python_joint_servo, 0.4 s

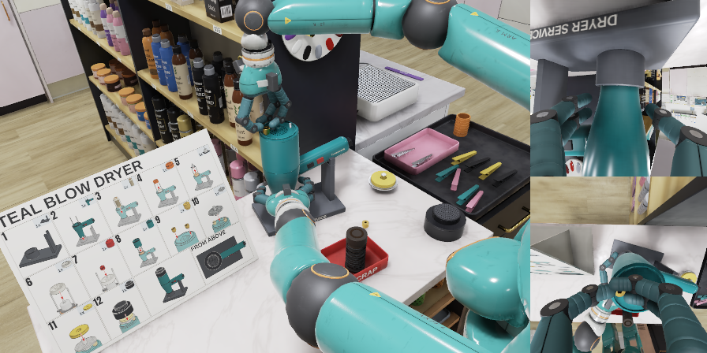R joints 103 56 -84 58 -76 91 -43, 595 -296 248, 1 0 -100, -40 -92 -1, 0, tips 0 -12 130, 12 -2 126, -12 14 132. L joints 90 -4 -101 42 -42 -9 52, 570 -312 85, 50 -80 -34, 85 53 1, 74, tips 0 46 145, 12 -45 147, -12 -45 147. Torso joints 479. Base. Camera 197 410 735, 40 -69 -60, -89 -45 -8
right.servo_j([1.793, 0.978, -1.471, 1.011, -1.326, 1.597, -0.751])
right.gripper.move(0.000)
right.move_thumb(0.000, -0.012, 0.130)
right.move_index(0.012, -0.002, 0.126)
right.move_middle(-0.012, 0.014, 0.132)
left.servo_j([1.570, -0.070, -1.770, 0.732, -0.725, -0.158, 0.903])
left.gripper.move(0.074)
left.move_thumb(0.000, 0.046, 0.145)
left.move_index(0.012, -0.045, 0.147)
left.move_middle(-0.012, -0.045, 0.147)
torso.move(0.479)
base.move(0.000, 0.000, 0.000)

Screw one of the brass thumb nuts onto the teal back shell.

right.servo_j([1.829, 1.002, -1.555, 1.044, -1.271, 1.556, 0.177])
right.move_thumb(0.000, 0.004, 0.119)
right.move_index(0.012, -0.005, 0.124)
right.move_middle(-0.012, -0.005, 0.122)
left.servo_j([1.573, -0.070, -1.771, 0.732, -0.723, -0.158, 0.903])
left.gripper.move(0.075)
left.move_thumb(0.000, 0.047, 0.145)
